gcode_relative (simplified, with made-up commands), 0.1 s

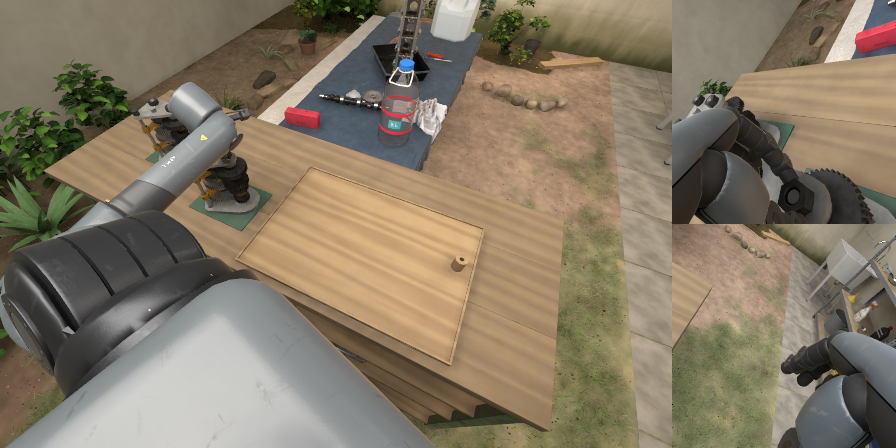R 487 -381 331, 0 0 -100, 100 0 0, 96, tips 17 -13 122, 29 106 123, 6 107 125, -18 107 121. L 343 685 209, 0 1 -100, -36 -93 -1, 11, tips 15 -25 123, 25 -62 124, 6 -44 71, -13 -40 63. Base. Head 43 54. Camera 104 50 720, 43 40 -81, 68 -73 0

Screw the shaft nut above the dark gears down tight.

T2 G91 G1 X1.0 Y0.8 Z0.3 A0.0 B0.1 C-10.8 S0.0
T2 M100 (thumb) 1.2 -1.0 -0.2
T2 M100 (middle) 0.0 0.0 -1.7
